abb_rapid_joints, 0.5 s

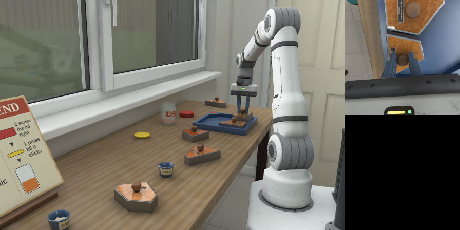R joints 70 15 104 0 61 -154, 228 -455 73, 0 0 -100, 100 -9 0, 23. Torso joints 358. Base. Camera 166 983 415, 25 -93 -25, -96 -26 1
MoveAbsJ [69.6,15.5,103.6,-0.3,60.8,-154.4], vmax, fine, tool0;
g_MoveTo 22.8;
Set_torso [358.2];
Set_base [0.0,0.0,0.0];

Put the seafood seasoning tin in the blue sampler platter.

MoveAbsJ [69.7,16.0,104.8,-0.4,59.1,-154.5], vmax, fine, tool0;
g_MoveTo 11.8;
